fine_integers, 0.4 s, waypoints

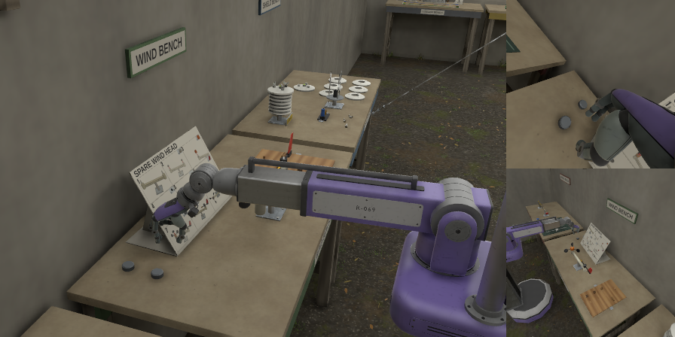R 780 102 125, 1 -7 -100, 96 27 -1, 44, tips 15 18 122, 24 77 123, 7 77 122, -9 31 78, -18 32 70. Base. Camera 117 1122 938, 33 -83 -44, -92 -38 2
78023,10216,12480,18630,24664,-770,4398,1495,1778,12191,2357,7675,12306,667,7676,12249,-862,3129,7847,-1797,3246,7017,0,0,0

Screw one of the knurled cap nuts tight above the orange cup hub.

81313,12722,4882,17476,25510,-915,4416,1498,1763,12181,2329,7712,12311,663,7679,12237,-846,3142,7741,-1769,3278,7093,-1,3,0
